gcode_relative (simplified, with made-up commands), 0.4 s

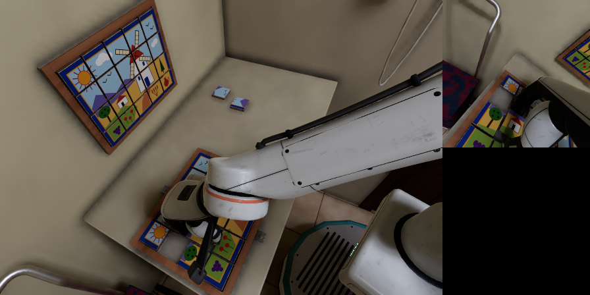R 481 352 882, -13 -3 -99, 95 27 -14, 59, tips 21 26 177, 34 107 178, 9 106 178, -14 57 87, -31 56 80. Base. Camera 291 413 1437, 46 -39 -79, -72 -69 -8

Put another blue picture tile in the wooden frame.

G91 G1 X-13.3 Y-3.9 Z0.0 A0.0 B0.2 C0.0 S59.2
M100 (ring) 0.1 -0.7 4.1
M100 (little) 0.7 0.0 1.4
